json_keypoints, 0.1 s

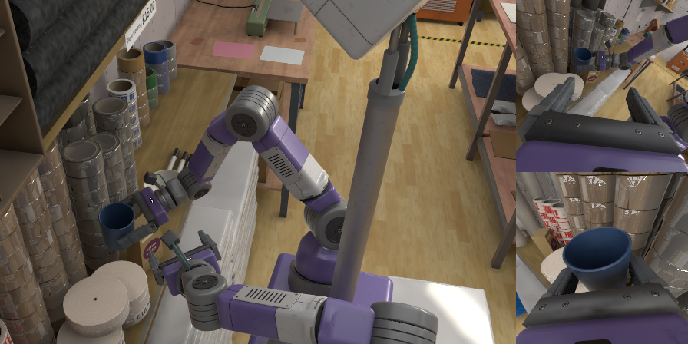R 537 -53 233, 66 69 -30, 74 -65 15, 83. L 296 112 410, 55 -73 -40, -74 -65 17, 94. Camera -26 795 1224, 19 -75 -63, -96 -28 4
{"right": {"points": [457.0, -135.4, 268.8, 498.2, -19.4, 225.0, 574.9, -86.6, 240.8]}, "left": {"points": [229.4, 199.6, 457.1, 253.5, 74.6, 419.3, 337.9, 148.7, 400.0]}}

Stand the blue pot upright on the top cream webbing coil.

{"right": {"points": [455.3, -83.6, 266.5, 496.3, 33.5, 227.8, 570.5, -32.6, 234.5]}, "left": {"points": [229.2, 199.7, 456.9, 253.3, 74.7, 419.1, 337.8, 148.8, 399.8]}}
